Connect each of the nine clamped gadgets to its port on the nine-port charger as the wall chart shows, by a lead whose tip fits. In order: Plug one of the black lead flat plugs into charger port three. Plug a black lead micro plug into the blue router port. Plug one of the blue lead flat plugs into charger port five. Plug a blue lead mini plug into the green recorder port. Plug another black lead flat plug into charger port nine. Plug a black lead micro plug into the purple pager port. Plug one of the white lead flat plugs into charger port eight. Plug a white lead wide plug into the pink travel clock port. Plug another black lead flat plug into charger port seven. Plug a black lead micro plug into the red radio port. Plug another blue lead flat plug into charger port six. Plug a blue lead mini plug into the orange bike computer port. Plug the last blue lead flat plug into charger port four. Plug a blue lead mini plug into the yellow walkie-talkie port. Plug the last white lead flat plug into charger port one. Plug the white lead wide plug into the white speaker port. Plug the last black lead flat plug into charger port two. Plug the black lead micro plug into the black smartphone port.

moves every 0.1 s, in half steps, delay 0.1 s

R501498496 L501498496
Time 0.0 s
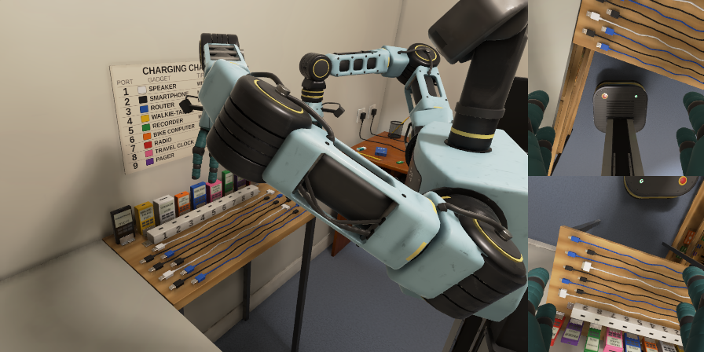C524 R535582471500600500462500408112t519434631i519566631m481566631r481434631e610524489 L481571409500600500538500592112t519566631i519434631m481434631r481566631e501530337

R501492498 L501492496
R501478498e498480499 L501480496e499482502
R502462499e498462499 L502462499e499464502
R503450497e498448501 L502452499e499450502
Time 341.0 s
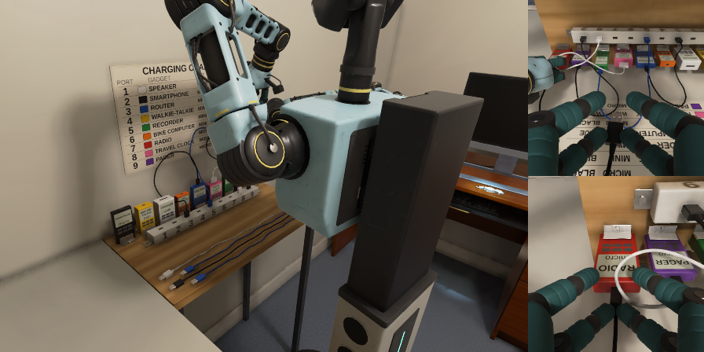C524 R499619539471591530432503426028t519478631i519522631m481508630r481491630e590554522 L490559488470591527434500425016t518516631i519483631m481485630r481512629e474496405

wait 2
Rm500508500r500491500
Rm500507499r500493499
hold
Rm500508499r500492499
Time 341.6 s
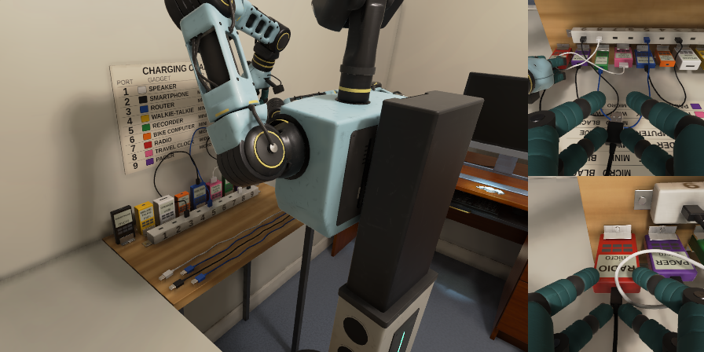C524 R499619539471591530432503426028t519478631i519522631m481513630r481486630e589554522 L490559488470591527434500425016t518516631i519483631m481485630r481512629e474496405

Rm500506501r500495501
Rm500504501r500497501
Rm500501502r500500502
hold
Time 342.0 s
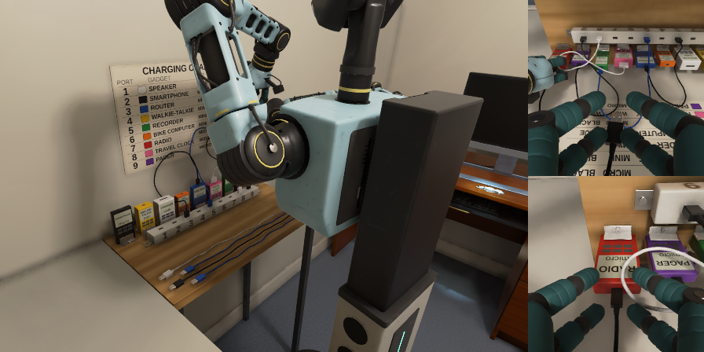C524 R499619539471591530432503426028t519478631i519522631m481518630r481481631e590554522 L490559488470591527434500425016t518516631i519483631m481485630r481512629e474496405

hold
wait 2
R504468493 L501540496
R510438488500498500500 L501580496502500499500
R522412481500490500500 L501612496503500497500e493516525
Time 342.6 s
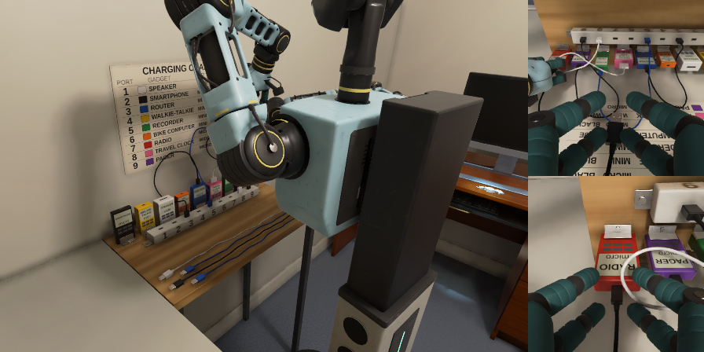C524 R499616538471591530432503426028t519478631i519522631m481518631r481482631e590553522 L490563488470591527434500425016t518516631i519483631m481485630r481512629e474496405

R534408476500478500500 L502618494506502495500e498516529
R554434464498468499500 L502618494e503518534
R573470455498460499500 L502618494506502495500e503524540
R585506450498456499500 L501620496e508528546
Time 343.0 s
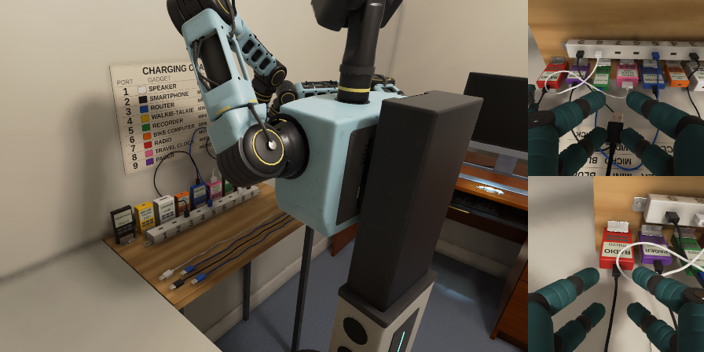C524 R506603534467591525443502418028t519478631i519522631m481518631r481482631e598549521 L490583488472591529434503425017t518516631i519483631m481485630r481512629e474499410

R587526450498456499500 L499620498504500495500e513532549
R587536450498456499500 L496618501504500495500e518536553
R585542452496456499500 L494618500506502495500e505548556
R585546452496454499500 L491618504506502495500e479568558
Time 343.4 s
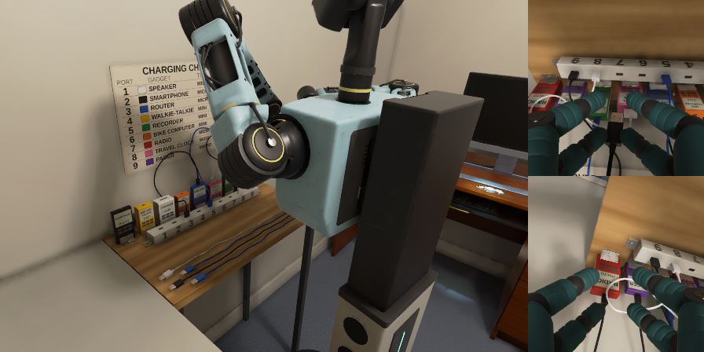C524 R521607526462591516466502406028t519478631i519522631m481518631r481482631e616551516 L490604488474592531434506425017t518516631i519483631m481485630r481512629e476504418

R577544456496456499500 L487614509e453588555
R553532467498470499500 L473598521506502495500e436598542
R526516481 L460580532e432598526
L458562530505500497500e440586514
